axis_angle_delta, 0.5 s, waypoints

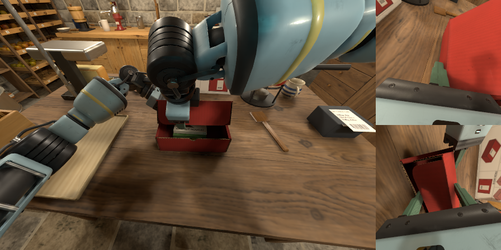R 513 17 142, 46 -3 -89, 89 -3 46, 75. L 635 41 58, -9 -80 -59, -99 4 10, 0. Base. Head 0 46. Camera 224 0 389, 69 0 -72, 0 -100 0

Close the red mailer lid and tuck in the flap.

right position: 1.4 -0.1 -1.3; rotation: 0.01 1.00 0.00 15.1; gripper: 9.8
left position: -0.1 0.0 -0.1; rotation: 0.02 0.94 -0.33 0.3; gripper: 0.0
base: 0.0 0.0 0.0
head: 0.1 0.1
